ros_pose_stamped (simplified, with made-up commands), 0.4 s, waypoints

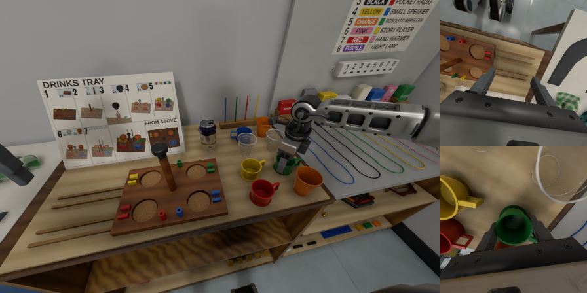R 439 -321 38, 0 0 -100, 63 -78 0, 65. L 345 300 242, 0 0 -100, 0 100 0, 76. Base. Head -13 41. Camera 122 -18 445, 73 -16 -66, -22 -98 0
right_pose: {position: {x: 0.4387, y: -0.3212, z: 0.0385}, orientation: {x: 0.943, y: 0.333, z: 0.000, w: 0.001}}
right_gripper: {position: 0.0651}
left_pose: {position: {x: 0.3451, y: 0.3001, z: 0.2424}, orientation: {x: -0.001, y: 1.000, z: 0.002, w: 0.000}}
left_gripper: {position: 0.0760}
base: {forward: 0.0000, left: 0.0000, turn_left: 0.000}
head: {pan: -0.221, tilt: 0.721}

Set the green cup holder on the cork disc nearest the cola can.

right_pose: {position: {x: 0.4406, y: -0.3216, z: 0.0465}, orientation: {x: 0.942, y: 0.337, z: 0.000, w: 0.001}}
right_gripper: {position: 0.0563}
left_pose: {position: {x: 0.3459, y: 0.3004, z: 0.2418}, orientation: {x: -0.001, y: 1.000, z: 0.002, w: 0.000}}
